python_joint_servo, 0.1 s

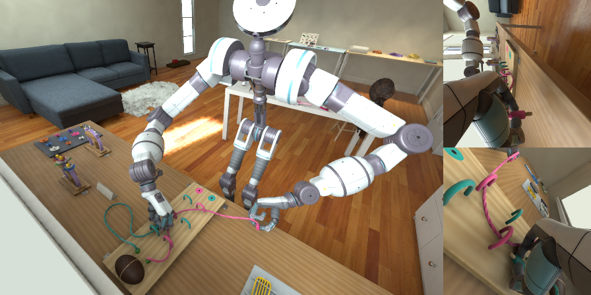R joints 60 32 -53 91 67 -55 -60, 732 -45 23, 35 0 -94, -1 100 0, 2, tips 24 41 133, 27 73 134, 8 54 86. L joints 2 75 -25 124 16 -3 -32, 509 301 57, 82 0 -57, -1 100 -1, 3, tips 23 -40 134, 27 -72 136, 9 -55 82. Torso joints 500. Base. Camera 1014 423 813, -68 -43 -59, -57 82 5
right.servo_j([1.039, 0.565, -0.929, 1.581, 1.172, -0.958, -1.040])
right.gripper.move(0.002)
right.move_thumb(0.024, 0.041, 0.133)
right.move_index(0.027, 0.073, 0.134)
right.move_middle(0.008, 0.054, 0.086)
left.servo_j([0.029, 1.306, -0.432, 2.165, 0.285, -0.045, -0.566])
left.gripper.move(0.003)
left.move_thumb(0.023, -0.040, 0.134)
left.move_index(0.027, -0.072, 0.136)
left.move_middle(0.009, -0.055, 0.082)
torso.move(0.500)
base.move(0.000, 0.000, 0.000)

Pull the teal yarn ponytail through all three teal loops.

right.servo_j([1.072, 0.550, -0.926, 1.535, 1.264, -1.069, -0.996])
right.gripper.move(0.000)
right.move_thumb(0.024, 0.045, 0.132)
right.move_index(0.027, 0.069, 0.133)
right.move_middle(0.008, 0.054, 0.082)
left.servo_j([0.028, 1.306, -0.431, 2.165, 0.284, -0.045, -0.566])
left.gripper.move(0.000)
left.move_thumb(0.023, -0.044, 0.132)
left.move_index(0.027, -0.068, 0.134)
